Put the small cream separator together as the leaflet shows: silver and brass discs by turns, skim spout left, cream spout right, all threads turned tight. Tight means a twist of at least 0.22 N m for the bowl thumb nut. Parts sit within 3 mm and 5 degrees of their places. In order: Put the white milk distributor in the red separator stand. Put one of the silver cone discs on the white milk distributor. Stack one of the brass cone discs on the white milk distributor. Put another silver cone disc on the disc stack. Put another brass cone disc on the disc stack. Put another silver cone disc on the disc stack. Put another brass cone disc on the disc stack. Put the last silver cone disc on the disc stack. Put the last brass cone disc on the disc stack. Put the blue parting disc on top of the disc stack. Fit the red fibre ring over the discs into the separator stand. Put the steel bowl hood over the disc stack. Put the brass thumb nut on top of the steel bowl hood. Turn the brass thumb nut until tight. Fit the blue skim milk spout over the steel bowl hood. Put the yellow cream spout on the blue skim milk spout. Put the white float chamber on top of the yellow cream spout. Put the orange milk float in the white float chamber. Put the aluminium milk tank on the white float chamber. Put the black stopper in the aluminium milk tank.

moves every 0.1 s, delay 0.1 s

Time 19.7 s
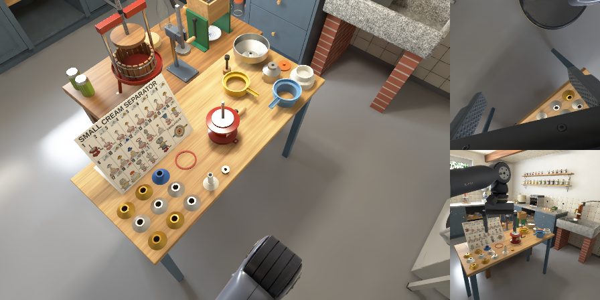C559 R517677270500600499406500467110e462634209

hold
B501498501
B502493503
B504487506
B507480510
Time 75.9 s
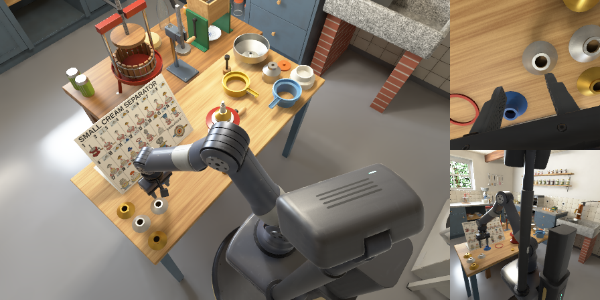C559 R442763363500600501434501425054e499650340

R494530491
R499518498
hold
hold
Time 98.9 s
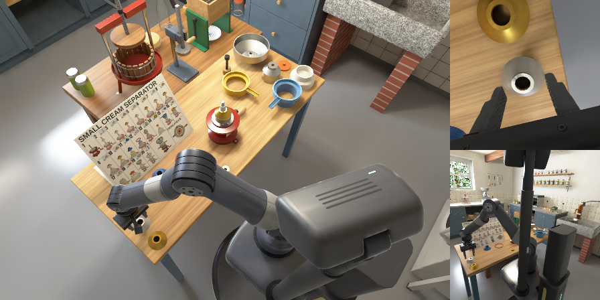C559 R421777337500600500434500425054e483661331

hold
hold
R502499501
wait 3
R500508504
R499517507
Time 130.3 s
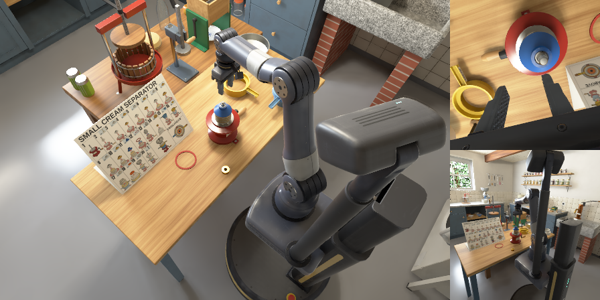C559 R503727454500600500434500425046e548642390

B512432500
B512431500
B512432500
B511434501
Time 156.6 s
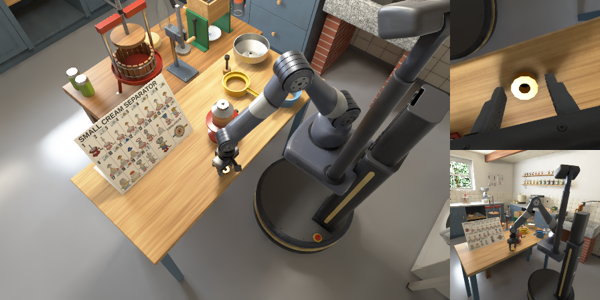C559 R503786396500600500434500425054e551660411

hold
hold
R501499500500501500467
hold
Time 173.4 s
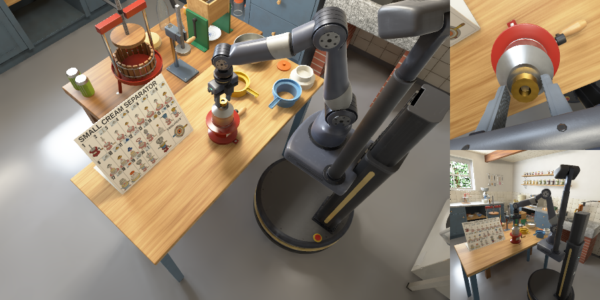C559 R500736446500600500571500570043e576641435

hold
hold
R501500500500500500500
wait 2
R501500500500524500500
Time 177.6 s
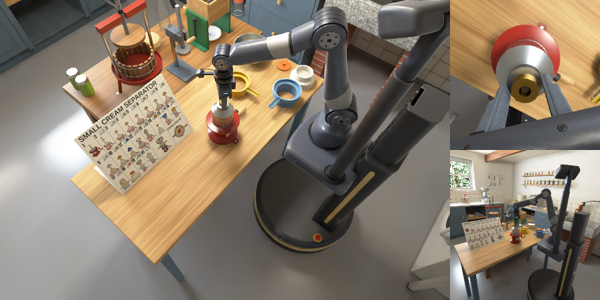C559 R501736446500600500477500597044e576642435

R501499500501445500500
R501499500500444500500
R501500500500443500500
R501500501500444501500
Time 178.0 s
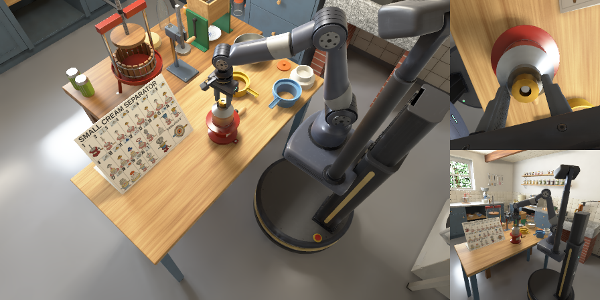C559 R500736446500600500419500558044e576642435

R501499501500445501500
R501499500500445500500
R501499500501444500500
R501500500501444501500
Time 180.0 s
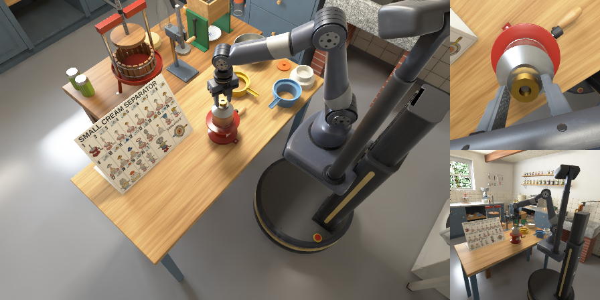C559 R500736446500600500583500556044e576642435

R501499500500479500500
hold
hold
hold
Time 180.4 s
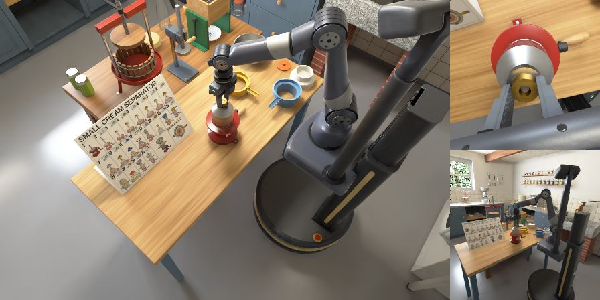C559 R500736446500600500564500577031e576642435

hold
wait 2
R501499500500524500500
R501499500500547500500
R501499500499556500500
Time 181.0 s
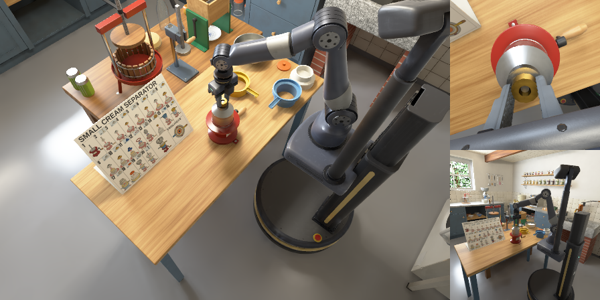C559 R500736446500600500574500568031e576642435

R501499500499556500500
R501499500499556500500
R501499500499556500500
R501499500499555500500
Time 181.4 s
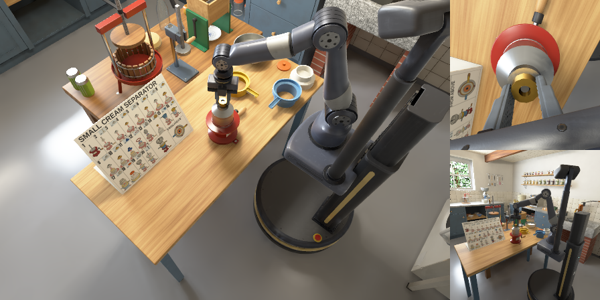C559 R500736446500600500599500489031e576642435

R501499500499556500500
R501499500499556500500
R501499500499556499500
R501499500499557499500
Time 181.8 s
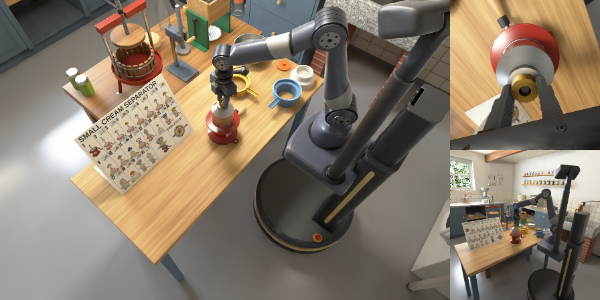C559 R500736446499600500549500413031e576641435

R501499500499556499500
R501499500499555500500
R502499500499556500500
R502499500499556500500
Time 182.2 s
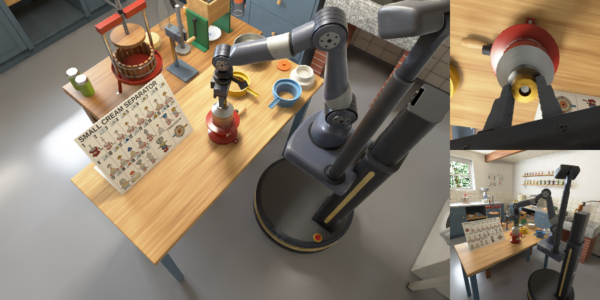C559 R500736446500600501467501406031e576641435

R501499500498556500500
R501499500498557500500
R501499500499556500500
R501499500499556500500
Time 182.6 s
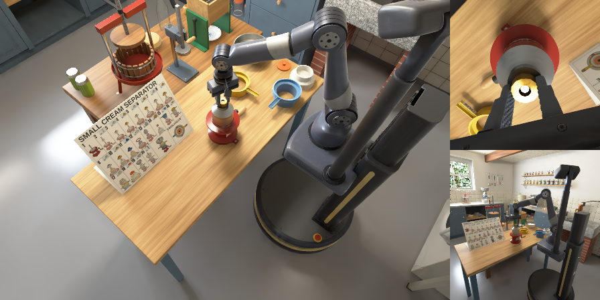C559 R500736446500600501407501463031e576642435

R501499500499555500500
R501499500499556500500
R501499500499556500500
R501499500499557500500
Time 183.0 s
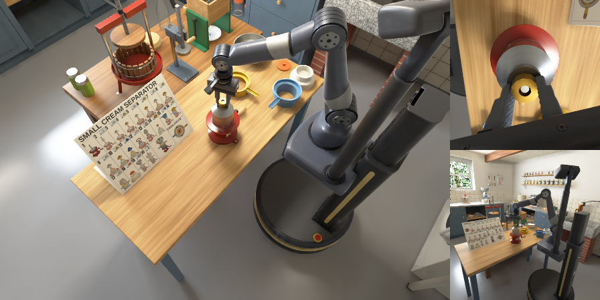C559 R500736446500600500411500545031e576642435

R501499500499556500500
R501499500499556500500
R501499500499552500500
R501499500499533500500
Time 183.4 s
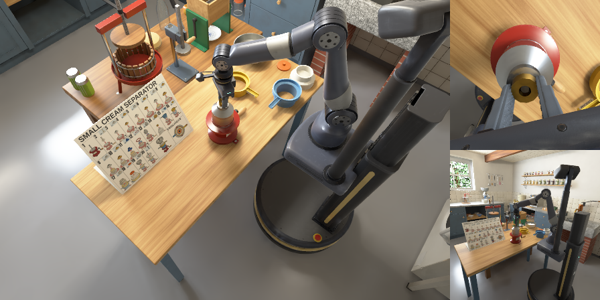C559 R500736446500600500474500597031e576642435

hold
hold
hold
R501499500499500500513
hold
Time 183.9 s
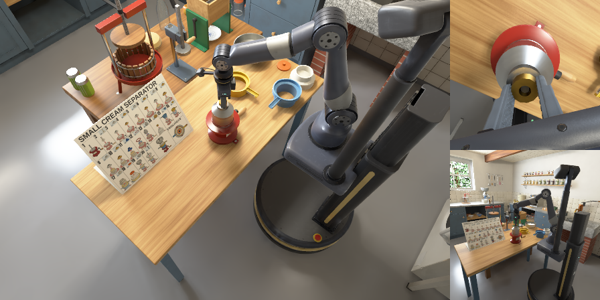C559 R500736446500600500492500600031e576642435

hold
hold
R501500501500487500500
R501500501500465500500
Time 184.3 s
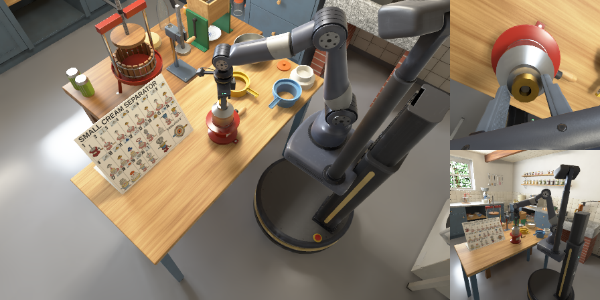C559 R500736446500600500493500600044e576642435

R501500500500450501500
R501499500501445501500
R501499500501444501500
R501499500500445500500
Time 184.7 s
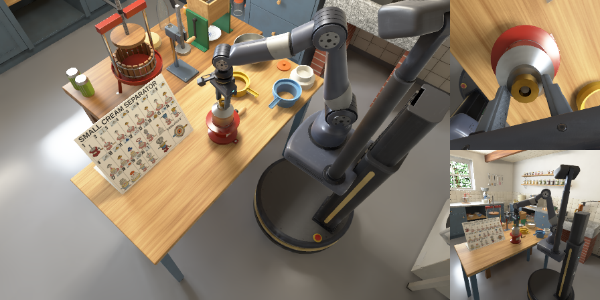C559 R500737446500600500441500580044e576642435

R501499501500444500500
R501500501500443501500
R501500500500444501500
R501499500501445500500
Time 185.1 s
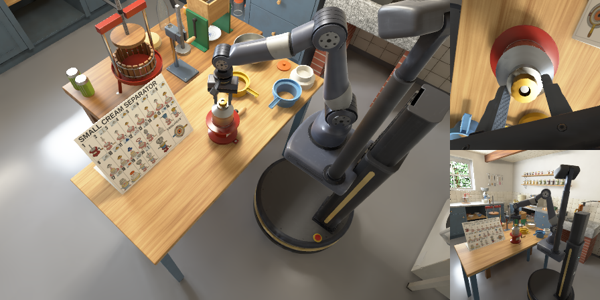C559 R500737446500600500400500498044e576642435

R501499500501444500500
R501499500500444500500
R501499501500445501500
R501500501500444501500
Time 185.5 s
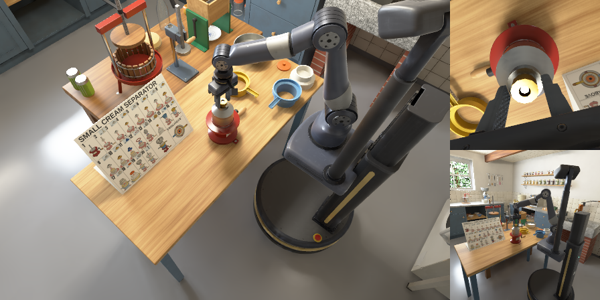C559 R500736446500600500435500424044e576642435

R502500500501444500500
R501499500501445500500
R501499500500444500500
R501499501500444501500
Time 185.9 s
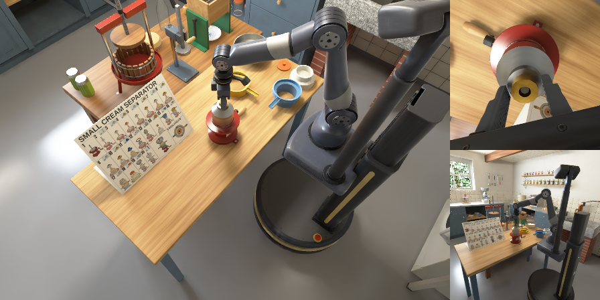C559 R500736446500600500514500401044e576642435

R501500501500444501500
R501499500501444500500
R501499500501444500500
R501499500500444501500
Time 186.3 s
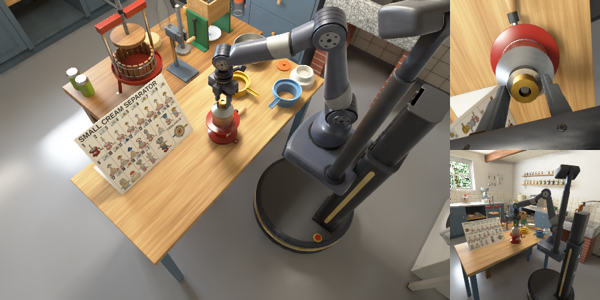C559 R500736446500600500584500445044e576642435

R501500501500444501500
R501500501501445501500
R501500500501445500500
R501499500500444500500
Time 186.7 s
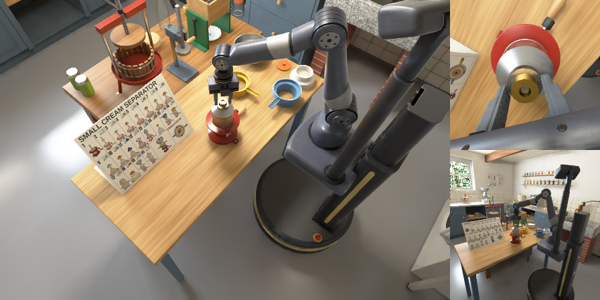C559 R500737446500600500599500517044e576642435

R501499500500456500476
R501499501500480501500
hold
R501499500500500500500
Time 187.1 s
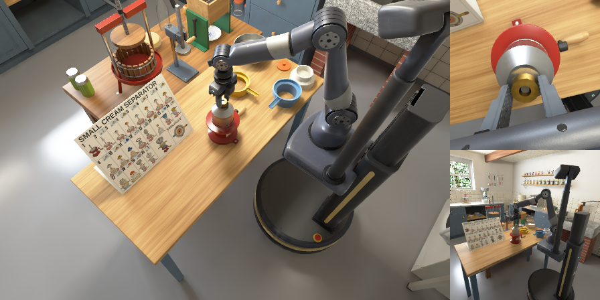C559 R500736446500600500564500577032e576642435

hold
hold
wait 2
R501499500500524500500
R501499500500549500500
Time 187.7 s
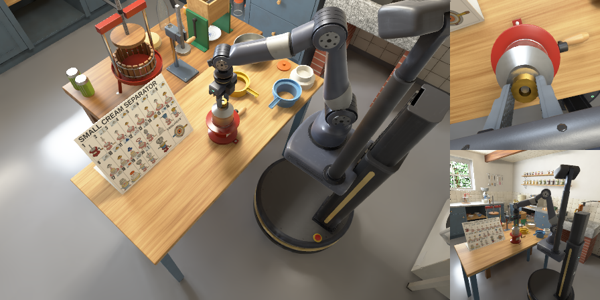C559 R500736446500600500564500577031e576642435

R501499500499557500500
R501499500499558500500
R501499500499558500500
R501499500499557500500
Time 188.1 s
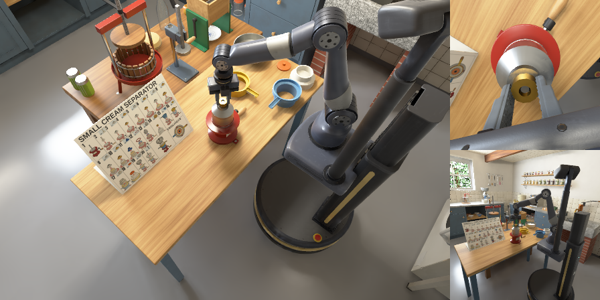C559 R500737446500600500600500508031e576642435

R501499500499557500500
R501499500499557500500
R501499500499558500500
R501499500499558500500
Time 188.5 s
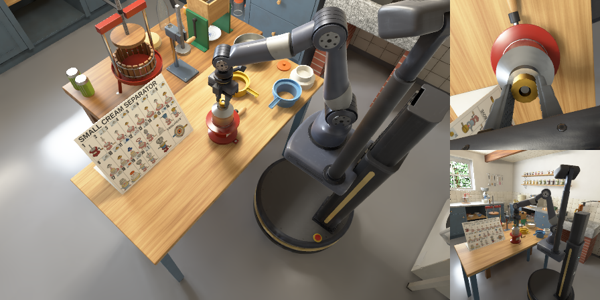C559 R500737446500600501571501429031e576642435

R501499500499558500500
R501499500498557500500
R501499500498557500500
R501499500499557500500
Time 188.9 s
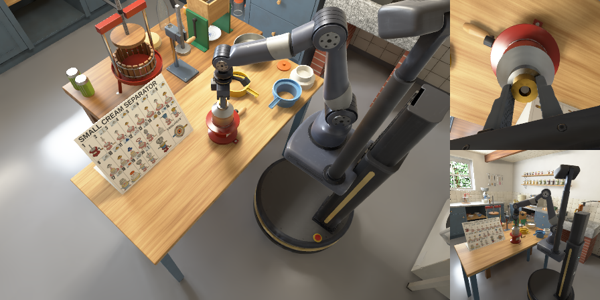C559 R500737446500600501490501400031e576642435

R501500500499558500500
R501500500498559500500
R501499500498557500500
R501499500499558500500
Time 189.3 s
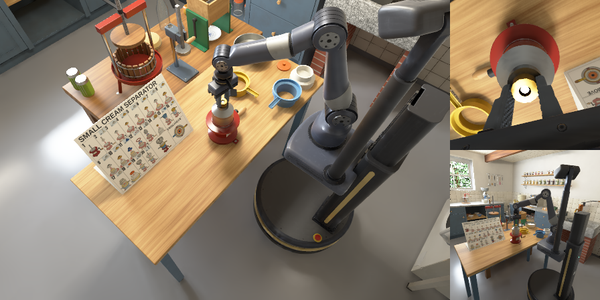C559 R500737446500600501418501443031e576642435

R501499500499558500500
R501499500499556500500
R501499500499544500500
R501499500499530500500
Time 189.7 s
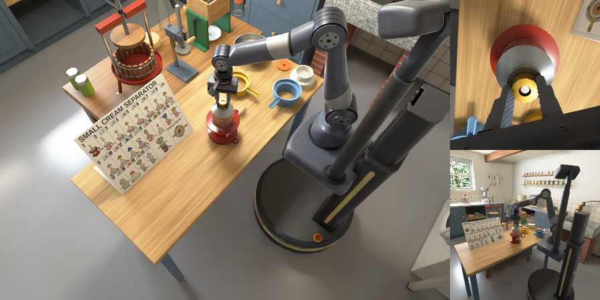C559 R500737446500600500403500526031e575642435

R501499500499520500500
R501499500500515500500
R501499500500508500500
hold
